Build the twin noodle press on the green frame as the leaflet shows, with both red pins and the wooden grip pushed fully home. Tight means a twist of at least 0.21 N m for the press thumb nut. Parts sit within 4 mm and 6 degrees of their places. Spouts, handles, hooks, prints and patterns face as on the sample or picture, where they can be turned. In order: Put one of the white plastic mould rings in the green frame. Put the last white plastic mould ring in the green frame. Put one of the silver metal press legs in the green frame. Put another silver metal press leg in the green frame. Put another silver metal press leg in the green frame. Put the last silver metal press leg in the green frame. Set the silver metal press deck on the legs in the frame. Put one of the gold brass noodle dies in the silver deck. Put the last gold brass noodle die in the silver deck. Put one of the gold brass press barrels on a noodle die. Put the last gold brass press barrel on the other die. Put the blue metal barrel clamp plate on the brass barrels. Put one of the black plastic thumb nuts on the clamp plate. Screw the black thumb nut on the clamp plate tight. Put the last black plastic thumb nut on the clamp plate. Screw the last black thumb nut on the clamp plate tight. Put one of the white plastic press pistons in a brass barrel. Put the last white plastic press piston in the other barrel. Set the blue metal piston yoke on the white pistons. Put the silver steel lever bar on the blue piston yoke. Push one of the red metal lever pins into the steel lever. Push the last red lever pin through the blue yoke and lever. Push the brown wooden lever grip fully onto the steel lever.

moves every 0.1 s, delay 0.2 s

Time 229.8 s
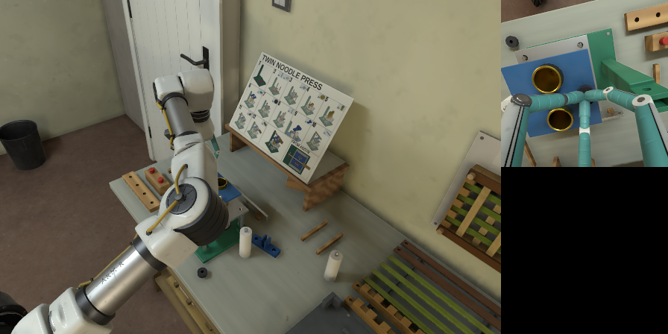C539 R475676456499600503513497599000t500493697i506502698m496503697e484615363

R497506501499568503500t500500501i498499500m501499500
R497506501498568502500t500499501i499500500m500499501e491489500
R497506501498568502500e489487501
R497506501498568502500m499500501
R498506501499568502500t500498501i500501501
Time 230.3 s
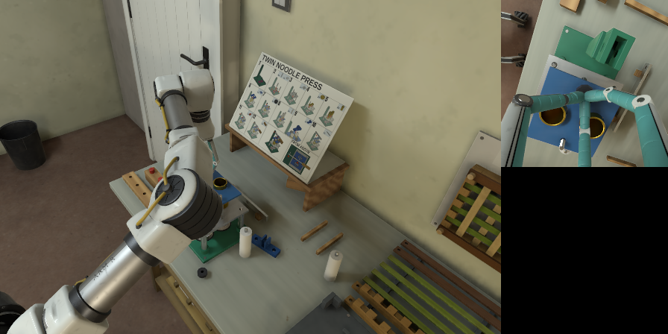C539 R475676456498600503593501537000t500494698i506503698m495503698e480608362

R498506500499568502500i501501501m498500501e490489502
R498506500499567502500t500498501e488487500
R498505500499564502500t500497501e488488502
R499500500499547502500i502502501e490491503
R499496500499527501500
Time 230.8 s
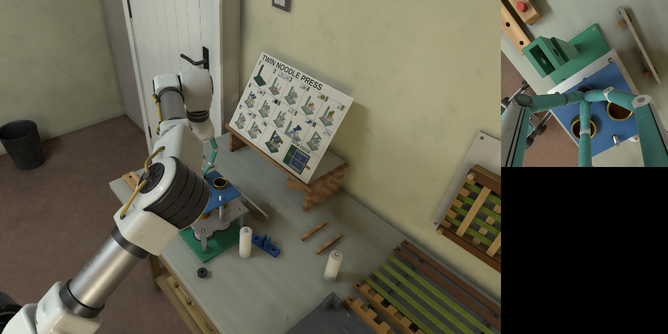C539 R474676456498600503584503445000t500494698i506503698m495504698e474602361

R499494500499507500500i501502501
R498493499500492500500t500500501i500501500
R498494499501472499500t500499501i502501501m498501501
R499497499501454499500e512514502
R499499500501441498500m498501501
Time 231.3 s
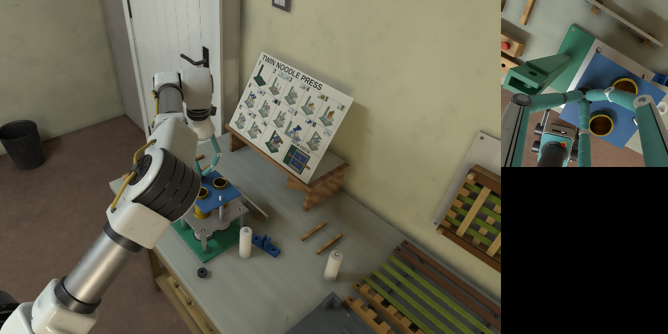C539 R474674456498600503568503427004t500491699i507504698m493504699e473601361

R498500500501435498500e514519503
R498499499501434498500
R499499499501434498500e511516503
R499499500501433498500
R499499500501433498500
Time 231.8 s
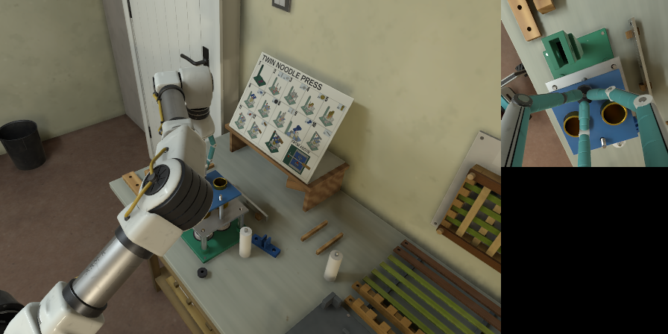C539 R474674456498600503600502493007t500490700i509505699m491505700e478606361

R498500500501433498500e509517504
R499500500501433498500
R498499500501433498500
R498499499501433498500e508517505
R498499499501434498500
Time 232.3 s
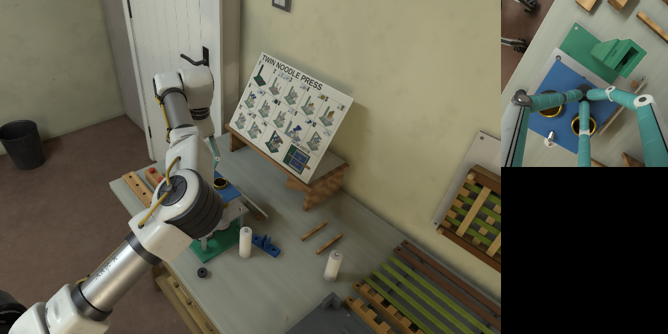C539 R474674456498600503562499578007t500490700i509505699m491505700e482612362

R499500499501434498500e506514504
R498499500501433498500
R498499500501433498500
R498500500501433498500e504513504
R499500500501433498500
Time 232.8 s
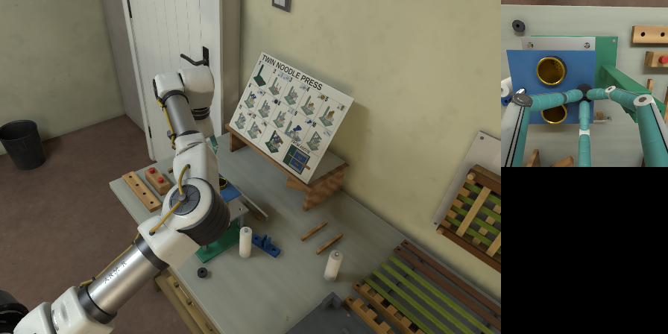C539 R474674456498600503462497593007t500490700i509505699m491505700e486619364

R499499499501433498500
R498499499501433498500e503513506
R499500500501433498500
R499499500502433498500
R498498500502433498500e503512503
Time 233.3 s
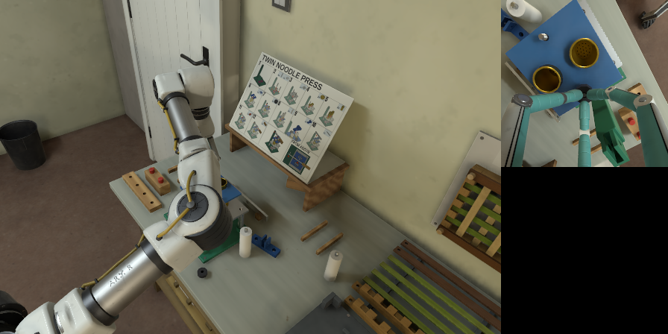C539 R474674456498600503402497521007t500490700i509505699m491505700e487623365

R498498499502434498500
R498499500501434498500e501510503
R499500500501433498500
R499500500501433497500e501510504
R498499499501433498500
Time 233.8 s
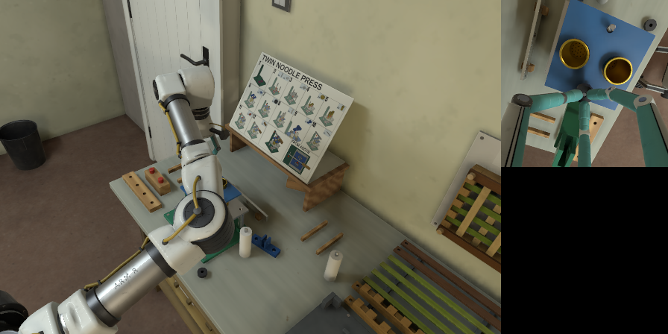C539 R474674456498600503427500432007t500490700i509505699m491505700e488628366

R498498499502433498500e501508504
R498499500501437498500
R499499500501455498500
R499499500501475499500
hold
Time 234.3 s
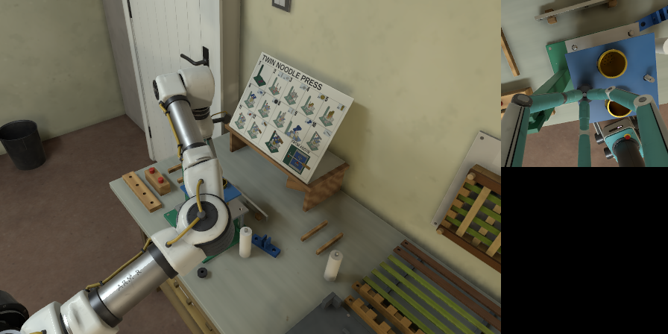C539 R474674456498600503504503400007t500490700i509505699m491505700e489630367

hold
hold
hold
R498503499
R498508499500501500500
R498510500500504500500
